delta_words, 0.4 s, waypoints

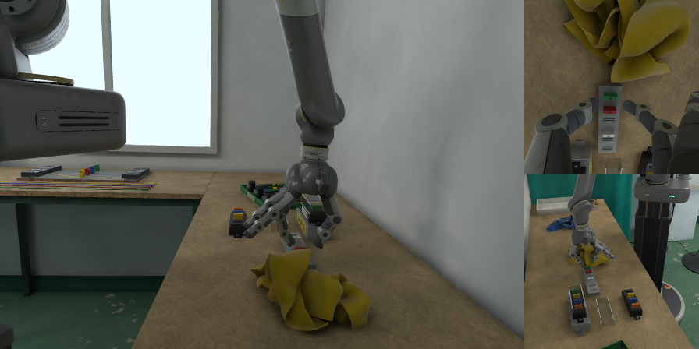R 104 261 715, -6 100 -1, -100 -6 -7, 40, tips 0 -33 176, 30 125 157, 0 30 178, -30 125 157. Base. Camera 338, 1 17 99, 100 -3 0

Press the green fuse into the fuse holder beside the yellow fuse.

R down 8 tipaway 0 close 1t500500501i500499500m500500500r500500500 B500500500
